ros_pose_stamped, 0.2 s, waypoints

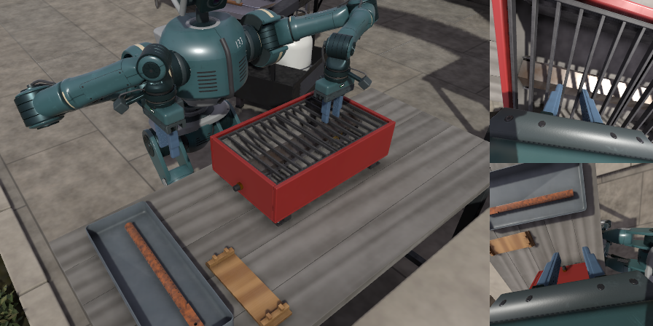R 343 -314 224, 1 1 -100, -100 1 -1, 42. L 408 166 147, -1 0 -100, 0 -100 0, 33. Base. Camera 1073 -653 799, -62 47 -62, 62 79 -2
right_pose: {position: {x: 0.3428, y: -0.3144, z: 0.2235}, orientation: {x: -0.705, y: 0.709, z: 0.000, w: 0.004}}
right_gripper: {position: 0.0420}
left_pose: {position: {x: 0.4084, y: 0.1658, z: 0.1468}, orientation: {x: 1.000, y: 0.000, z: -0.004, w: 0.002}}
left_gripper: {position: 0.0334}
base: {forward: 0.0000, left: 0.0000, turn_left: 0.000}

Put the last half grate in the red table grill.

right_pose: {position: {x: 0.3428, y: -0.3143, z: 0.2235}, orientation: {x: -0.705, y: 0.709, z: 0.000, w: 0.004}}
left_pose: {position: {x: 0.4086, y: 0.1658, z: 0.1488}, orientation: {x: 1.000, y: 0.000, z: -0.005, w: 0.002}}
left_gripper: {position: 0.0000}
